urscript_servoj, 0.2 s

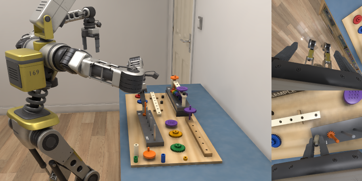R joints 48 78 -54 127 -110 89 84, 358 -340 80, 14 -11 -98, -61 -79 0, 16. L joints 114 35 -86 104 -67 101 -108, 387 116 290, 0 0 -100, 0 -100 0, 110. Torso joints 377. Base. Camera -598 -1260 610, 66 67 -33, 71 -70 -1
servoj([0.8377, 1.3647, -0.9483, 2.2148, -1.9225, 1.5558, 1.4661]) # right
rq_move(219) # right
servoj([1.9828, 0.6130, -1.5064, 1.8193, -1.1638, 1.7711, -1.8810]) # left
rq_move(0) # left
set_torso([0.377])
set_base([0.000, 0.000, 0.0000])

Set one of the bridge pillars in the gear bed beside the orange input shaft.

servoj([0.8424, 1.3585, -0.9490, 2.2168, -1.9277, 1.5699, 1.4703]) # right
rq_move(191) # right
set_base([0.000, 0.000, 0.0003])
